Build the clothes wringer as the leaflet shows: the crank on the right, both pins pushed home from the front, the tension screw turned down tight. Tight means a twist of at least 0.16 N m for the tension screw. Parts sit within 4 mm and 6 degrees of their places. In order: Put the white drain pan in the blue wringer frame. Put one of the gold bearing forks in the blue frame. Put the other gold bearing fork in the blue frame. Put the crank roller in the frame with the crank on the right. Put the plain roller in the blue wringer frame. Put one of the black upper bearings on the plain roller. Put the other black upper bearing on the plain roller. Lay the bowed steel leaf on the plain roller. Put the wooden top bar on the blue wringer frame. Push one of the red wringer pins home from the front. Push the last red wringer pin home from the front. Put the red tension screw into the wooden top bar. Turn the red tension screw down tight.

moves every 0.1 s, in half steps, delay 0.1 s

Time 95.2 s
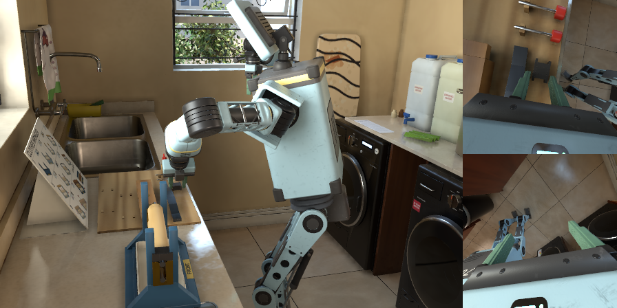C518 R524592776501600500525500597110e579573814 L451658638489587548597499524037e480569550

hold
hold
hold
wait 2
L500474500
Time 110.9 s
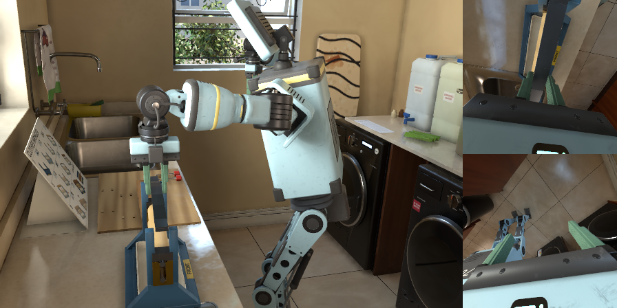C518 R524592776501600500525500597110e579574814 L455606502503600498598498522027e526559530

L500530500
L500532500
L501534502
L500532500
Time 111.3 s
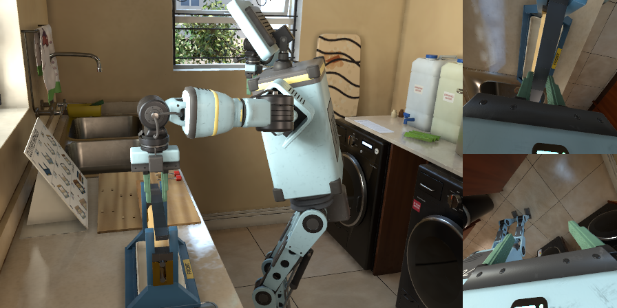C518 R524592776501600500525500597110e579574814 L455613502503600498598498521027e526560530

L500526500
L500520500
L502510496
L502504492
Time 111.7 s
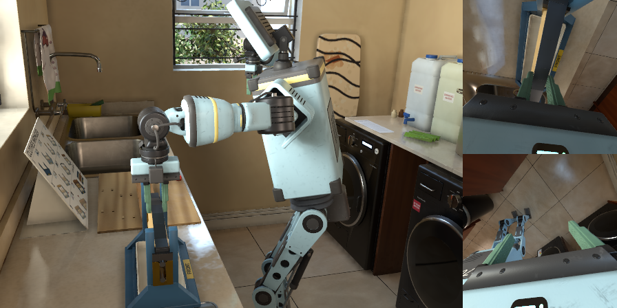C518 R524592776501600500525500597110e579574814 L455619502503600498598498521027e526561530

L501506495503500501500
L500510500505500501500
hold
hold
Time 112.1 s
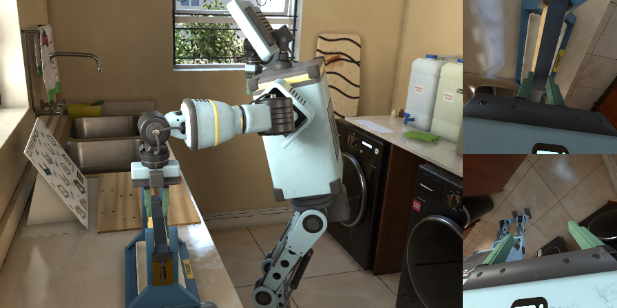C518 R524592776501600500525500597110e579574814 L455620501502600500598498521027e526562529

L501500502
hold
L500502500500500500518
L500502500
hold
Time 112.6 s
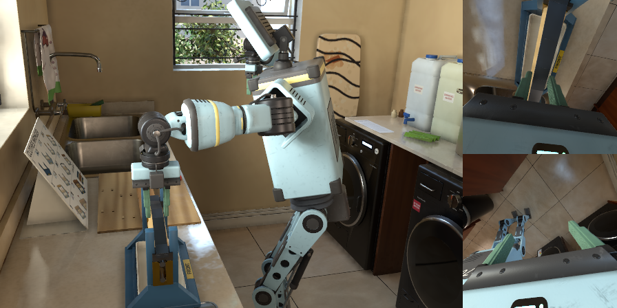C518 R524592776501600500525500597110e579574814 L455621501502600500598498521045e526562529

hold
L500484500
L500458500
L500430500
